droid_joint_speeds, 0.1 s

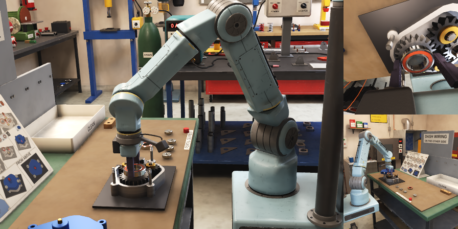R joints -51 25 -28 112 2 54 -1, 454 219 85, 1 0 -100, 0 -100 0, 61. Torso joints 468. Base. Camera 203 1221 563, 13 -95 -30, -99 -13 -3

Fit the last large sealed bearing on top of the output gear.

[0.01, 0.03, 0.02, 0.02, 0.04, -0.06, 0.00, 0.28, 0.000, 0.000, 0.000, 0.00]
